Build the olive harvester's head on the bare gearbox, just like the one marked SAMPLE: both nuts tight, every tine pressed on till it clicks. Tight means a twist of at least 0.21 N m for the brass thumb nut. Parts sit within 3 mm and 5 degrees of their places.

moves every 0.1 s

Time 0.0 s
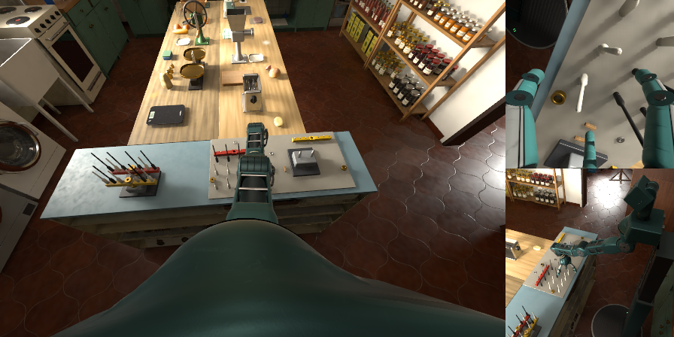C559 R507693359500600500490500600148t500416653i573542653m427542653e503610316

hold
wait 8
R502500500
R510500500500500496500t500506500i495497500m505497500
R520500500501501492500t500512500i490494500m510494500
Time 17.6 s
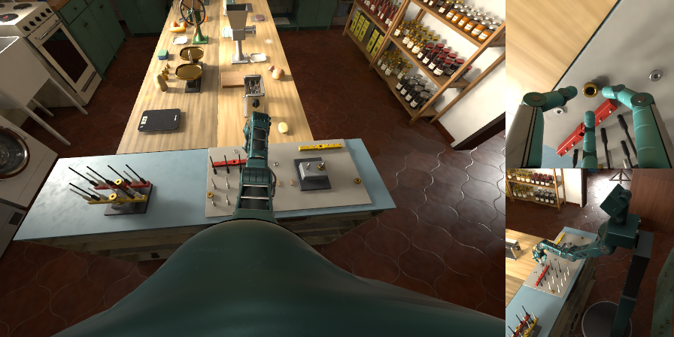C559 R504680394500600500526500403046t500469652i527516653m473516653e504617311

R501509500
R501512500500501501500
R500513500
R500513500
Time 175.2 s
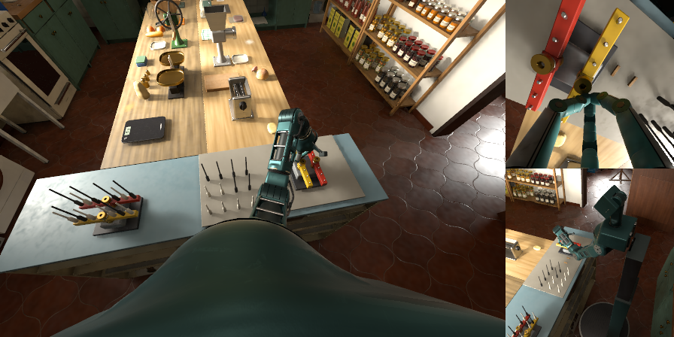C559 R551663366500600500402500481000t500494653i506503653m494503652e517624302

R503498507
R498493503
R497490501
R498493501
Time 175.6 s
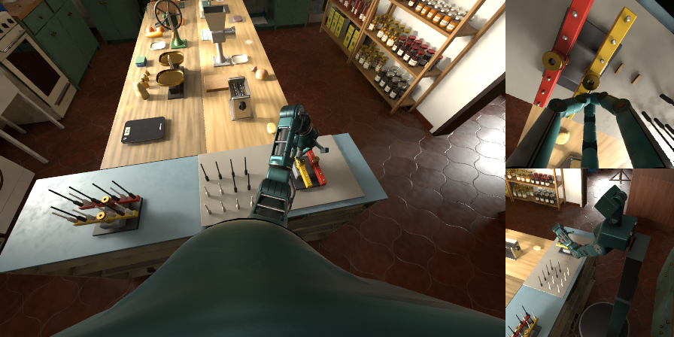C559 R551661368500600500402500481000t500494653i506503653m494503652e517622304

R499497501
hold
hold
hold
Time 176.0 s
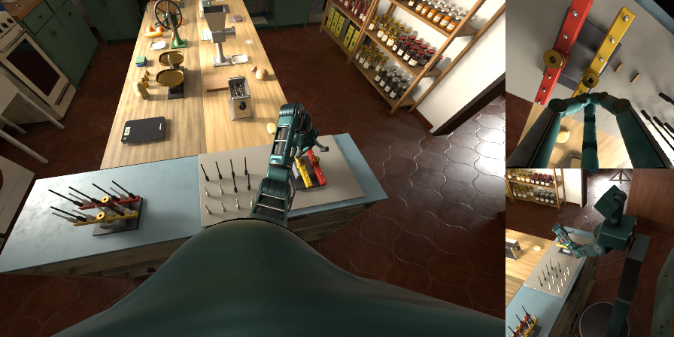C559 R550660368500600500402500481000t500494653i506503653m494503652e517622304

hold
hold
hold
R506500495499492502500t500515491i482490487m517490488
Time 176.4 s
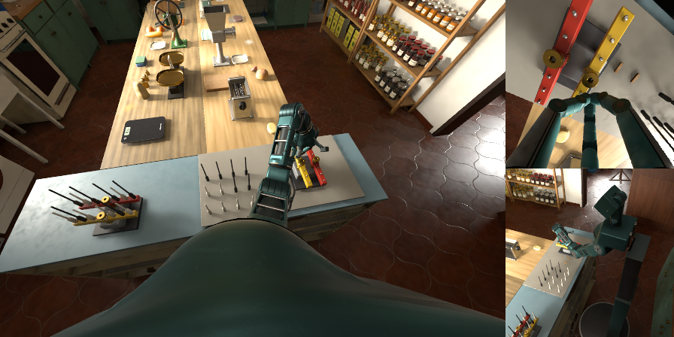C559 R550660368500600500402500481000t500494653i506503653m494503652e517622304

R511499489499484505500t500500496i496498494m503498495
R512499487498481506500t500484499i512507499m488507500
R511499488498483505500t500484499i518510500m482510501
R507500493499489503500t500482501
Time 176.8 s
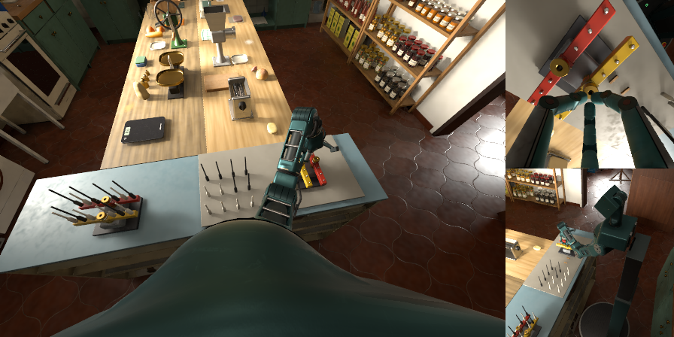C559 R555660364493600496410492457015t500483652i513508651m487508651e521624300

R502501498
R500505500
R499509500t500498500
R500510500
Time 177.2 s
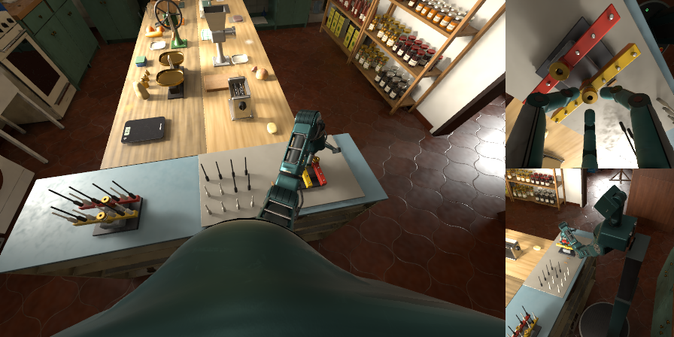C559 R555662363492600496412491454038t500473652i524514652m476514653e522625299

R500508500
R500505500
R500503500
hold
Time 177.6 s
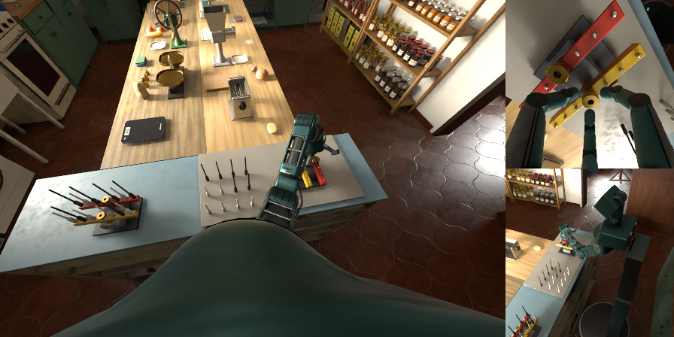C559 R555664363492600496412491454038t500472652i524514653m476514653e521626298

hold
hold
Rt500505500i496497500m505497500
hold
hold
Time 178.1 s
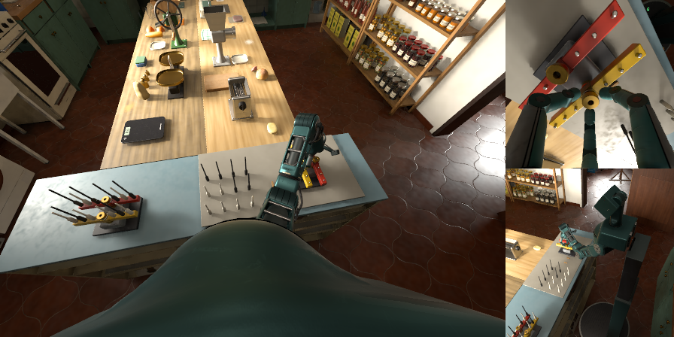C559 R555664363492600496412491454032t500476652i521512653m479512653e522626298

Rt500505500i495497500m505497500
Rm505497500
Rt500504500i495497500m505497500
Rt500505500i500500499m500500499
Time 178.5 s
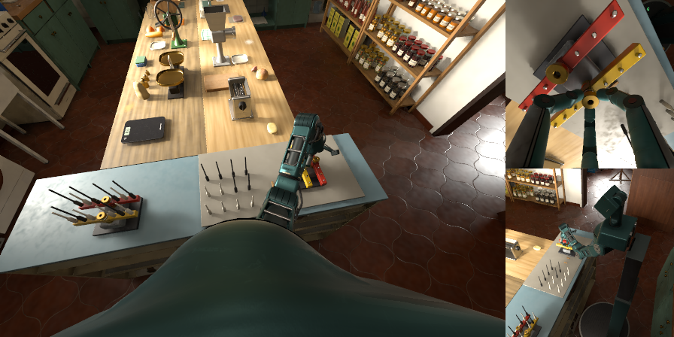C559 R555664363492600496412491454024t500480653i518511653m482510654e522626298

Rt500509496i487493493m513492493
Rt500518490i475486484m525485483
Rt500525485i467481476m534480475
R499499500500501500500
R500499500500503500500t500523486
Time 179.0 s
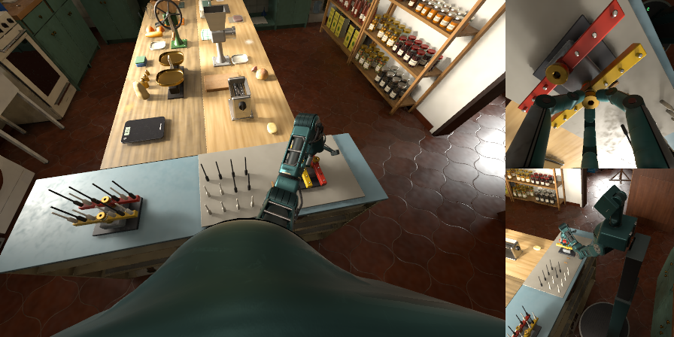C559 R555665363492600496411491454020t500483652i517510652m484509652e521626298

R500499500500505500500
R500499500500506500500m532482476
R500499500500509500500
R500499500500513500500
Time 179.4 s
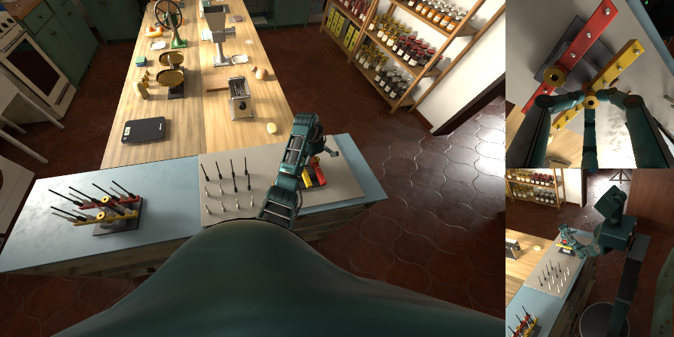C559 R555665363492600497408491463020t500483651i517510652m484509652e521625299

R500499499500525500500
R499499499500543500500
R499499499500554500500
R499499500500558500500
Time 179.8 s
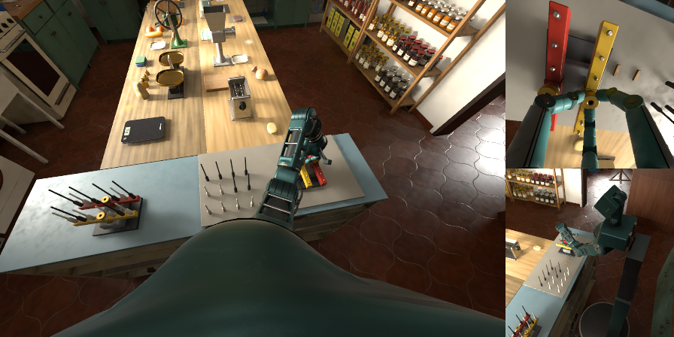C559 R555665362491600502402491518020t500483651i517510652m484509652e521621304

R499499500499546500500
R500499500499523500500
hold
hold
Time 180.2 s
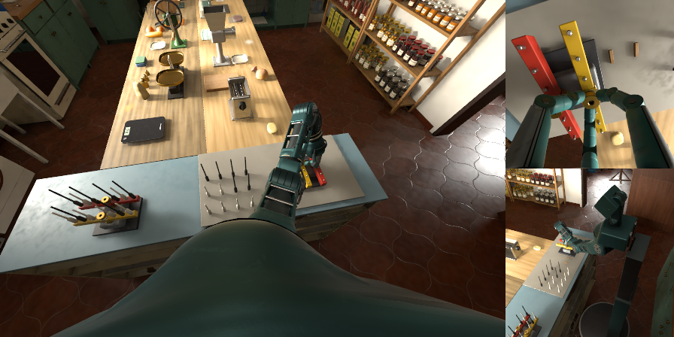C559 R556665362493600505418491556020t500483651i517510652m484509652e523616308

R499499501500501500500t500517491i475486485m526486484
Rt500506498i491495496m509495496
Rt500499500i500500501m499500500
Rt500499500i501500500
Rt500498499i501500499m499501499
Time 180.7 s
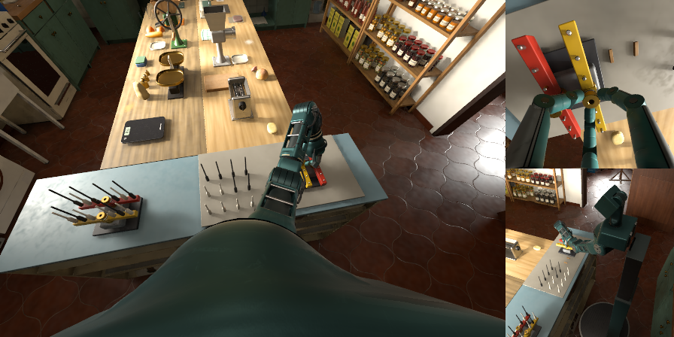C559 R556664363493600505418491556025t500481652i520511653m482510653e523615308

Ri501501499m498501500
Rt500495500i504502499m494503500
Rt500491500i506503499m493504500
Rt500491501i504503500
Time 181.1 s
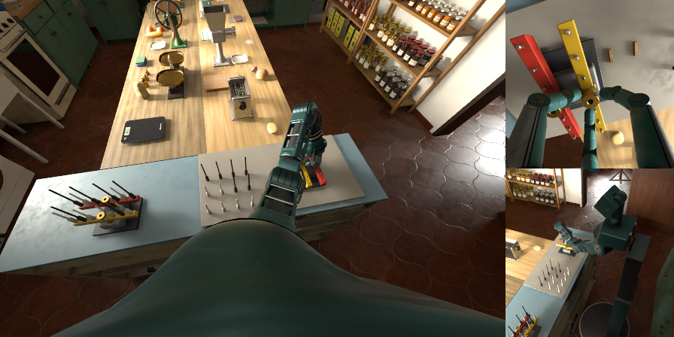C559 R555664363493600505418491557037t500474651i524514652m477513652e523615308

Rt500495501
Rt500499501
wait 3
R500499500t500502499i498499499m502499499
R500497500t500507498i491495497m509495497
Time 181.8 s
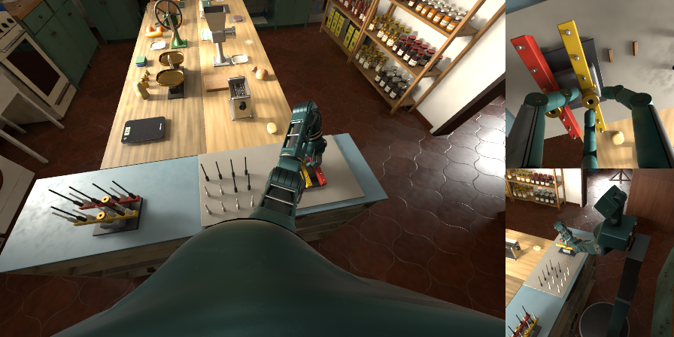C559 R555664363493600505418491557039t500472652i524514652m476514652e523615308

R500489500501499500500t500503499i497498499m503498499
R499481500501496499500t500507498i491495497m509495497
R497475501503486496500t500497501i504502502m496502502
R493474504504476494500
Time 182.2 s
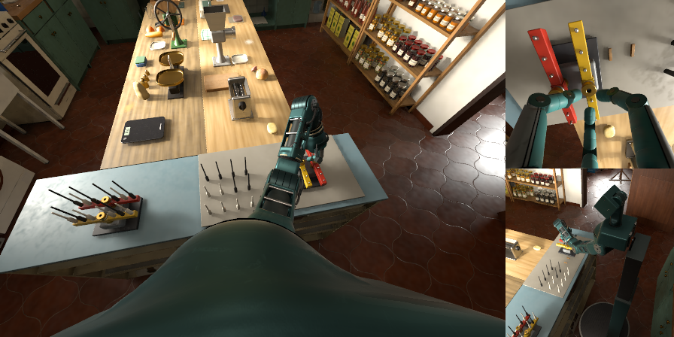C559 R555656363496600508410493544029t500476651i519511651m481511651e522616308

R484480506500471496500t500495502
R475489507495468499500
R472497499495465500500
R472502488497464499500
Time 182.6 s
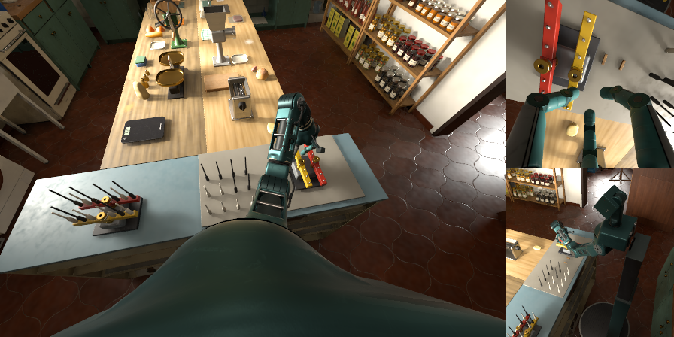C559 R545652363496600501400496496038t500472652i524514652m476514652e516620305

R474503480499464498500
R475502478500465498500
R475502477500467498500
R475503475500470499500
